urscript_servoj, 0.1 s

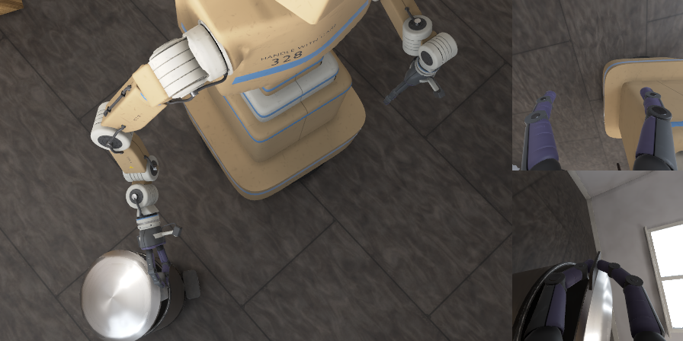R joints -9 41 -38 59 59 11 90, 344 -576 442, 93 -32 -18, 5 -37 93, 0, tips 0 -11 145, 0 6 146. L joints -6 10 -11 131 17 -114 88, 257 280 478, -1 0 -100, 0 -100 0, 126, tips 0 75 146, 0 -74 147. Torso joints 209. Camera 485 -386 1875, -18 12 -98, 54 84 1
servoj([-0.1545, 0.7086, -0.6618, 1.0314, 1.0265, 0.1886, 1.5782]) # right
rq_move(254) # right
set_thumb([0.000, -0.011, 0.145]) # right
set_index([0.000, 0.006, 0.146]) # right
servoj([-0.0966, 0.1824, -0.1874, 2.2829, 0.2946, -1.9892, 1.5320]) # left
rq_move(0) # left
set_thumb([0.000, 0.075, 0.146]) # left
set_index([0.000, -0.074, 0.147]) # left
set_torso([0.209])

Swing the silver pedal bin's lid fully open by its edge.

servoj([-0.2541, 0.7802, -0.5806, 1.1497, 1.0641, 0.2003, 1.7344]) # right
rq_move(255) # right
set_thumb([0.000, -0.002, 0.141]) # right
set_index([0.000, -0.008, 0.139]) # right
servoj([-0.1039, 0.1798, -0.1830, 2.2881, 0.2986, -1.9816, 1.5241]) # left
